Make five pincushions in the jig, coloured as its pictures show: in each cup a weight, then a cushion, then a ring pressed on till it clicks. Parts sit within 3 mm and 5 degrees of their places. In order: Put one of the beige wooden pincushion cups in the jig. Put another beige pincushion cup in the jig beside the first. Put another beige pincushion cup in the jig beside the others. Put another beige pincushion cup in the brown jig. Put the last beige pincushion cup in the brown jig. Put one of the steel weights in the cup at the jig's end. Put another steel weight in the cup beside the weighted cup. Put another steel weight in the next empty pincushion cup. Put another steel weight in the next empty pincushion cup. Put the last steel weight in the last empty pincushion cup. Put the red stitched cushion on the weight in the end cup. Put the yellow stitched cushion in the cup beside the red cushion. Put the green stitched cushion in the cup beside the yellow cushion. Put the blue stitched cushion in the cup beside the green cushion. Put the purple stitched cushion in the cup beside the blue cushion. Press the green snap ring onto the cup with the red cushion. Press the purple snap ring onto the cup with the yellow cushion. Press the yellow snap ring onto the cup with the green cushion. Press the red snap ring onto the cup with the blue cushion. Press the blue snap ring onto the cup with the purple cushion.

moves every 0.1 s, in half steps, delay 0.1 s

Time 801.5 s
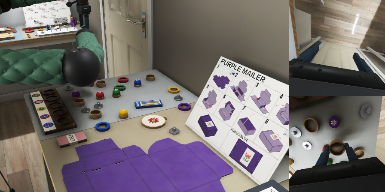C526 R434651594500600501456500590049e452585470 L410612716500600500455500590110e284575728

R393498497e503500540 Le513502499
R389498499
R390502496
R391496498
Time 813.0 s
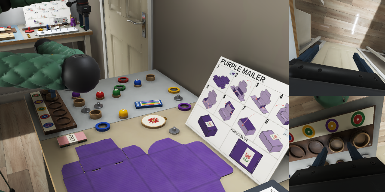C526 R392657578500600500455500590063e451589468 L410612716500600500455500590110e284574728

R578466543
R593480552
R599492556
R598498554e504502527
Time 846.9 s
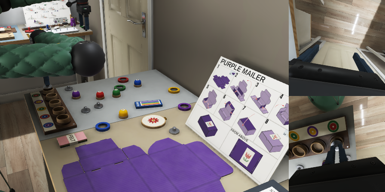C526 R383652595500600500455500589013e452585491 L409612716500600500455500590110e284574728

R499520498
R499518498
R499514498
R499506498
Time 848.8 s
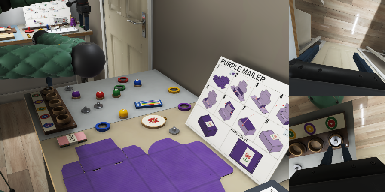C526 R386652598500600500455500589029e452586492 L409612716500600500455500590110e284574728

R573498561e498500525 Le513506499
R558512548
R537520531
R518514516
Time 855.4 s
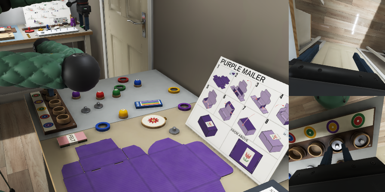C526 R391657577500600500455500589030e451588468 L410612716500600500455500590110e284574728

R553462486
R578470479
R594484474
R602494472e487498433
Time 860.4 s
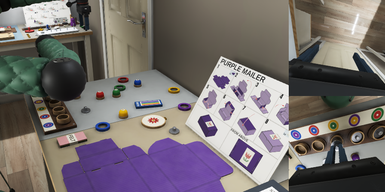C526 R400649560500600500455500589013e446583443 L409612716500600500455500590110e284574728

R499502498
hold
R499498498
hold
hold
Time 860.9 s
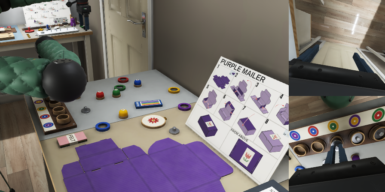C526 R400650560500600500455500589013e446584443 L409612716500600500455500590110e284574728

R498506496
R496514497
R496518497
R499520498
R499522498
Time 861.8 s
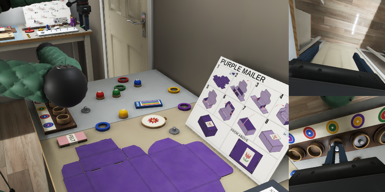C526 R400657560500600500455500589013e446589444 L410612716500600500455500590110e284574728

hold
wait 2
R499496498500500500517
hold
hold
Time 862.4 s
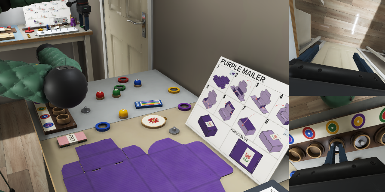C526 R400658560500600500455500589016e446589444 L409612716500600500455500590110e284574728

hold
R498496496
R500484496
R505470497
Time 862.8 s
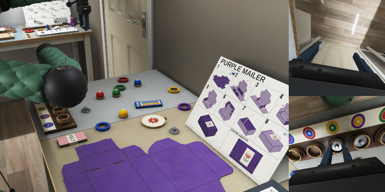C526 R400658560500600500455500589030e446589444 L410612716500600500455500590110e284574728

R528462494e494478483
R554462488e488478470
R580472483e484486457
R595484480e483494455
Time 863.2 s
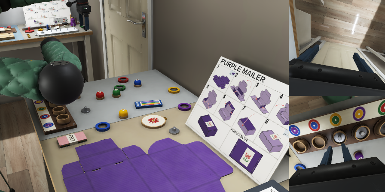C526 R408651558500600500455500589030e444585440 L409612716500600500455500590110e284574728

R603492481 Le513502499
R599502480
R581510484
R558516488
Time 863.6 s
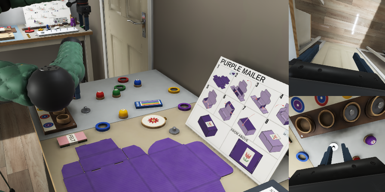C526 R429650555499600500455500589030e441584430 L409612716500600500455500589110e284574728

R533520491
R514516496
R502508499
hold
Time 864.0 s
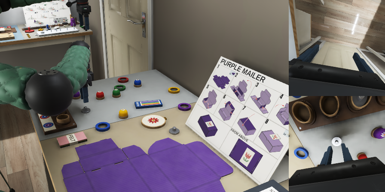C526 R435654553500600500455500589030e440586428 L410612716500600500455500590110e284574728

hold
R499498498
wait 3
R498516496
R497532495e503512507
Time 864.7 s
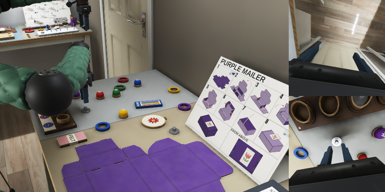C526 R435655554500600500455500589030e440586428 L410612716500600500455500590110e284574728

R497538495
R499530498
R497520499
R499508498
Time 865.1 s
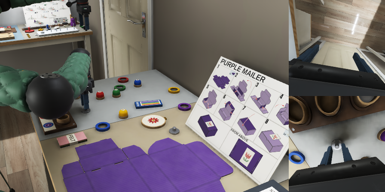C526 R435662553500600500455500589030e440589428 L410612716500600500455500590110e284574728

R499500498
R499498498
R499498498500500500471
hold
hold
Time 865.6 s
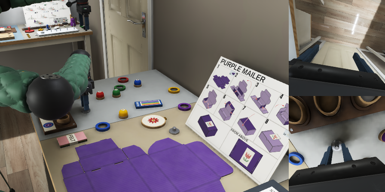C526 R435663553500600500455500589030e440589428 L409612716500600500455500590110e284574728

hold
R499496498
R499484498
R496466497
R489444494
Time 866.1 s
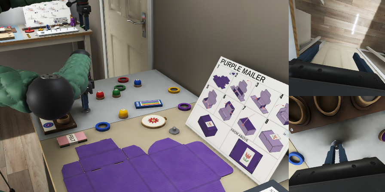C526 R435662553500600500455500589013e440589428 L410612716500600500455500590110e284574728

R478432490
R453434480e494474487
R431444470e491474480
R413464461
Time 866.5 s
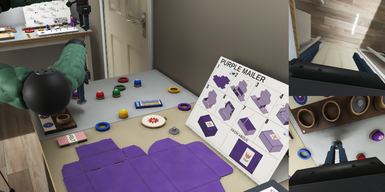C526 R432651552500600500455500589013e438584426 L410612716500600500455500590110e284574728

R411484460
R422508466
R444518475
R469520486
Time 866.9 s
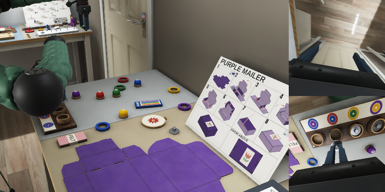C526 R414646545500600500455500589013e436583420 L409612716500600500455500589110e284574728

R486516493
R495508498
hold
R499498498
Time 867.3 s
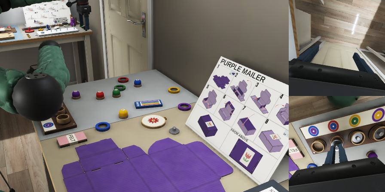C526 R409650542500600500455500589013e435585420 L410612716500600500455500590110e285574728

R499498498
hold
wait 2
R499504498
R499512498
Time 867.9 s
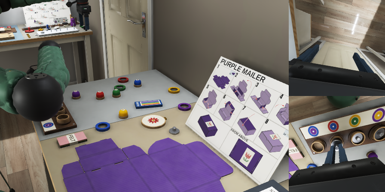C526 R409650542500600500455500589013e435585420 L410612716500600500455500590110e285574728

R499520498e504508509
R499522498e505508506
R499522498e503508507
R497520499
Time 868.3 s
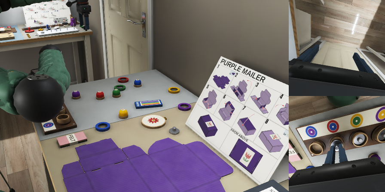C526 R409655542500600500455500589013e436586420 L410612716500600500455500590110e284574728

R499510498
R499506498
R499502498
hold
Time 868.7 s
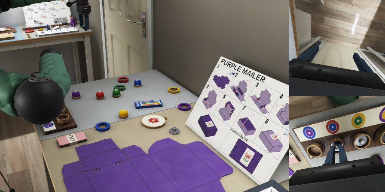C526 R409658542500600500455500589013e436588420 L410612716500600500455500590110e284574728

hold
R499498498500500500516
hold
hold
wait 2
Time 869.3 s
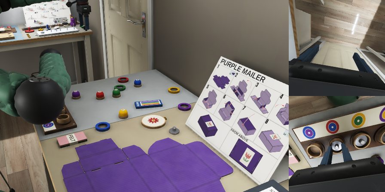C526 R409658542500600500455500589029e436588420 L409612716500600500455500590110e284574728

hold
R499490498
R501476497
R517464494502502499500
R544460486502504499500
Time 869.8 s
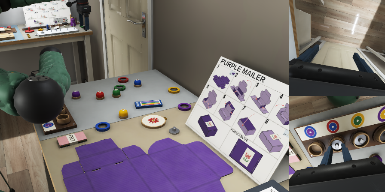C526 R409655542500600500455500589029e436587420 L410612716500600500455500590110e284574728

R573466477500506500500
R595482471500506500500
R609492469500506500500e480496467
R613496467500506500500e484496474
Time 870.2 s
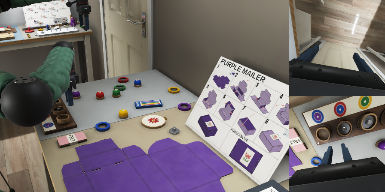C526 R426650538500600500459500591029e431585413 L409612716500600500455500590110e284574728

R613496467499506498500e488498479
R608498467499506498500e493504490
R611498468499506498500e497504493
R611498468499506498500e502500504
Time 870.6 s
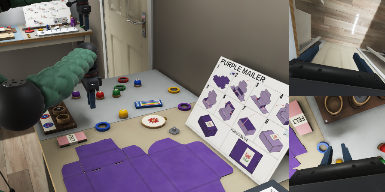C526 R449650531499600500463500593029e427584407 L410612716500600500455500590110e284574728

R611496468499506498500 Le513506499
R611496468500506500500e508504512 Le513500499
R612494470502506499500e512508516
R611502468501506497500e514510520
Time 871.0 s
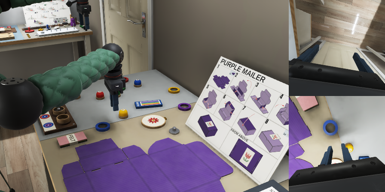C526 R473649524499600500467500594029e427583407 L410612716500600500455500590110e284574728

R612498470499506498500 Le513506499
R611498468499506498500e522504534 Le513502499
R610494471499506498500
R611502468499506498500
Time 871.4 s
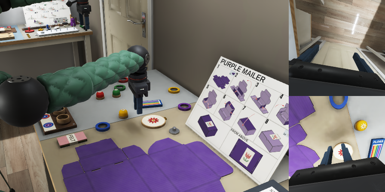C526 R496650518499600500471500596029e429583410 L410612715500600500455500590110e284574728

R612498470499506498500
R609498469499506498500
R598502474501506497500
R575512481501506497500
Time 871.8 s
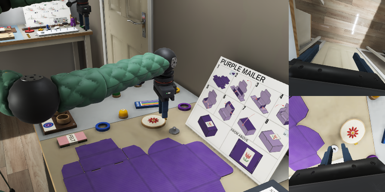C526 R520650511499600500475500597029e434585417 L410612715500600500455500590110e284574728

R547518487499506498500
R522518494499506498500e518504534
R506512499e513504523
R500504500
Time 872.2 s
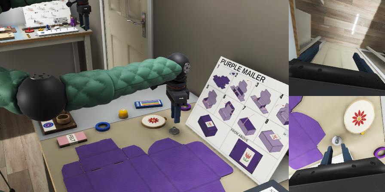C526 R529654509500600500479500598029e436586422 L410612715500600500455500590110e284574728

R497502499500502500500
hold
hold
hold
hold
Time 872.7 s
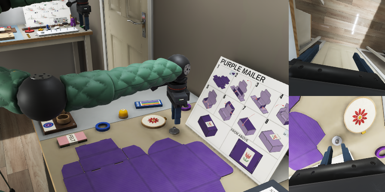C526 R530655509500600500480500598029e437586422 L410612715500600500455500590110e284574728

R496496502
hold
R496496502
hold
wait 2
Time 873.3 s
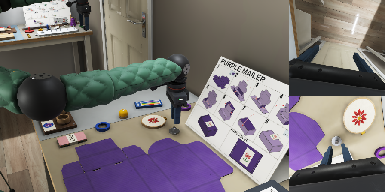C526 R529655509500600500480500598029e437586422 L410612715500600500455500590110e284574728

R494512501
R491528500
R491534500
R495526498
R497518499
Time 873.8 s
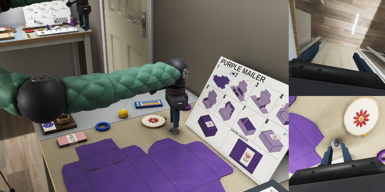C526 R528660509500600500480500598029e436588422 L410612715500600500455500590110e284574728

R499508498
hold
hold
R498496501500500500471
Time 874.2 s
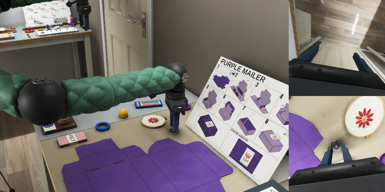C526 R528663509500600500480500598029e436589422 L410612715500600500455500590110e284574728

hold
hold
hold
hold
hold
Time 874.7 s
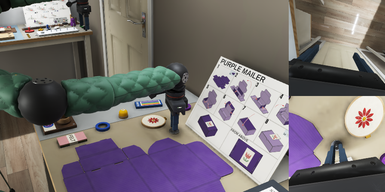C526 R528663509500600500480500598013e437589422 L410612715500600500455500590110e284574728

R497492499
R497480499
R496464500
R487442501500496500500
R473428504500494500500
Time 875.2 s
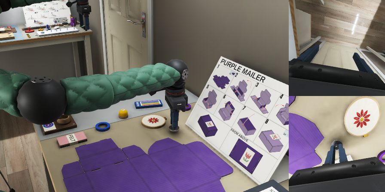C526 R528658509500600500480500598013e436588421 L410612715500600500455500590110e284574728

R444430508500494500500e491478485
R416442513500494500500e486482475
R398466512500494500500e481492469
R390486514500494500500e482500471
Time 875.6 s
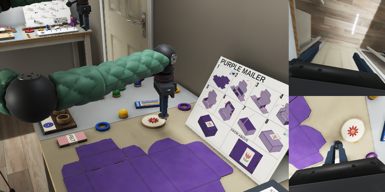C526 R518647511500600500476500597013e433583415 L410612715500600500455500590110e284573728

R390498514501494502500e479504470
R389498517501494502500
R389498517499494503500
R387494517499494503500
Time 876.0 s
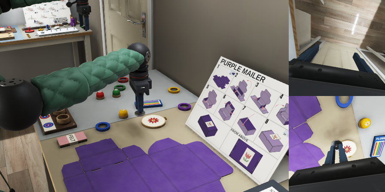C526 R492645514501600500471500596013e427583406 L410612716500600500455500589110e284575728

R386498516501494502500
R388500515500494500500e491500485
R386500516500494500500e491498491
R386498516501494502500e494500492
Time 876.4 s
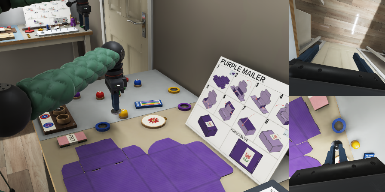C526 R470645518501600500467500594013e422584400 L410611715500600500455500590110e284574728

R388502515501494502500e496508495
R391494518501494502500
R390500514501494502500
R388498515501494502500
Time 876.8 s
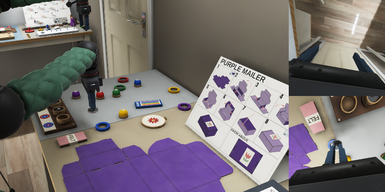C526 R446645521501600500463500593013e420584397 L410612715500600500455500590110e284574728

R390500516498494501500
R392502515498494501500e516496519
R411510513501494502500
R435516508501494502500
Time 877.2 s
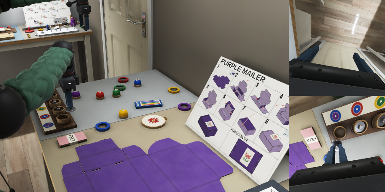C526 R424646524501600500459501591013e420584398 L410612715500600500455500590110e285575728

R462518504501494502500
R485516500500494500500
R496508500
R497502499
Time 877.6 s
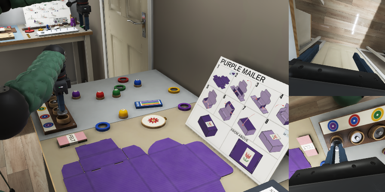C526 R418650525500600500455500589013e421585399 L410612715500600500455500590110e285575728

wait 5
R499498498
hold
hold
R500498500
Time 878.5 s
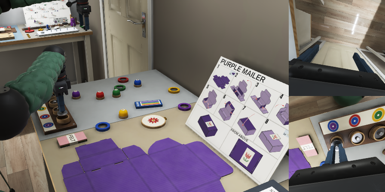C526 R418650525500600500455500589013e421585399 L410612716500600500455500590110e285575728

hold
hold
R497504499
R496514497
R496520497
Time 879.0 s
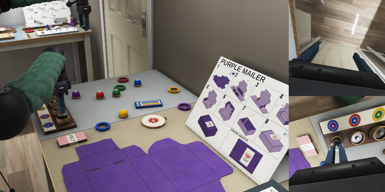C526 R418651525500600500455500589013e421585399 L410612716500600500455500590110e285575728

R497522499
R497520499
R497518499
R497514499
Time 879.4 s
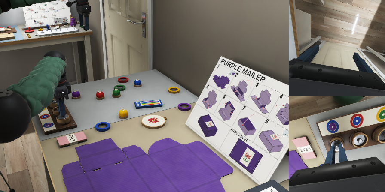C526 R417656525500600500455500589013e422587400 L410612716500600500455500590110e285575728

R499508498
R500502500
hold
hold
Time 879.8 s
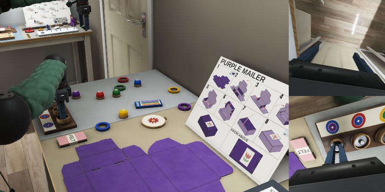C526 R417658525500600500455500589013e422588400 L410612715500600500455500590110e285575728

hold
R499496498
R499496498500500500516
hold
R497496499
hold
